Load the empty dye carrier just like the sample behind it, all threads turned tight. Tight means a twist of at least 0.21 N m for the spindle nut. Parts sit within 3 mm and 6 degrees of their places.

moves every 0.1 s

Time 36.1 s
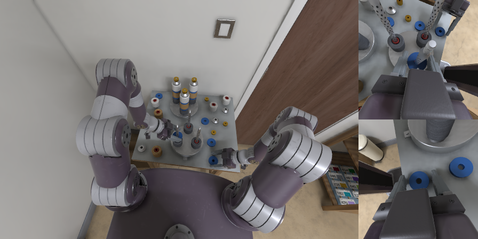C557 R547710316431571515521500598068e589600308 L501682339571571503505500400052e459571329

L499524499
L499517499
L499510499
L500506499
hold
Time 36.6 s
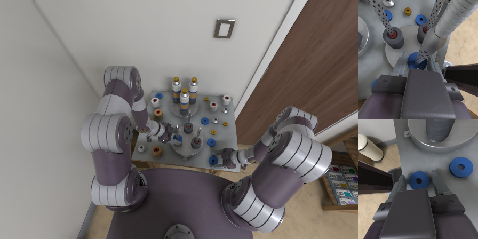C557 R547710316431571515521500598068e589601308 L501689339571571504505500400052e459579333

hold
R500500499500500500475 L499500499500500500516
hold
hold
hold
R499498499
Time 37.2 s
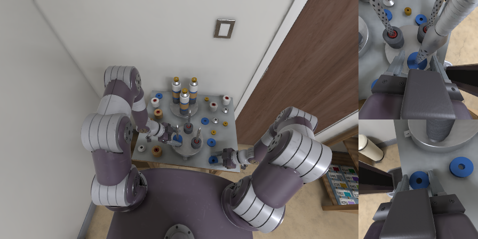C557 R547710316431571515521500598053e589601308 L501689339571571504505500400068e459580333

R499492499 L497499499
R500485500 L494499499
R500474501 L487499501
R499465501 L480499503
R498455504 L472498508500499500500
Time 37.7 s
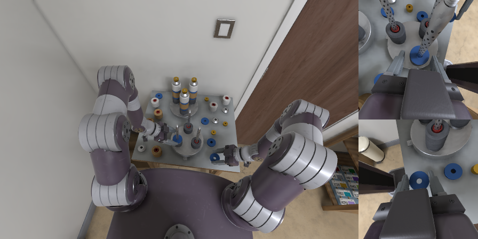C557 R547698317431571515521500598053e587590307 L495689340571571504505500400068e454580334

R497448506 L465498514500496500500
R496446508 L460498522500491500500
R494446510 L458499529500487500500
R492447512 L459499533500484501500
R491448513 L460500534500482501500
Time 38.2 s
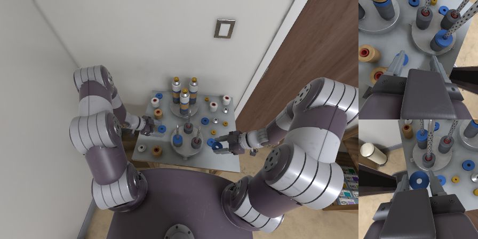C557 R545670322432571515522500598053e578564299 L475689355568571518526500403068e439580333

R488449515 L461501535500481500500
R483450517 L461502535501481500500
R476455520 L465503531501484501500
R471461522500499500500 L470504525500488501500
R469474520 L479504518500492501500
